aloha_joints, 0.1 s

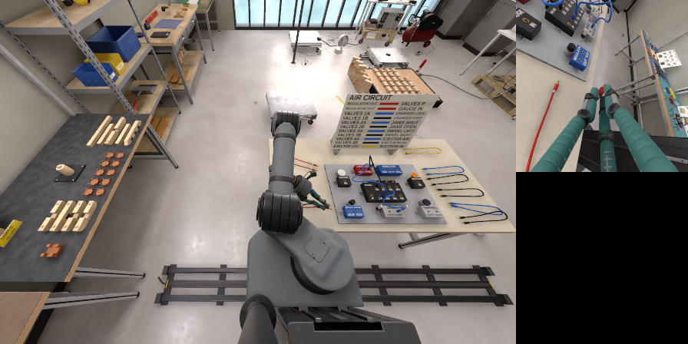R joints -46 53 75 123 -105 65 -86, 325 -154 182, -31 -79 -52, -21 -48 85, 15. Torso joints 981. Base. Head 0 57. Camera 10 169 970, 54 0 -84, 0 -100 0
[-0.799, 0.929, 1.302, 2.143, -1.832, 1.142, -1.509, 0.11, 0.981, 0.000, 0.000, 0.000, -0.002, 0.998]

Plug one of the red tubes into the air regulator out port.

[-0.816, 1.004, 1.165, 2.219, -1.834, 1.112, -1.533, 0.00, 0.983, 0.000, 0.000, 0.000, -0.002, 0.998]
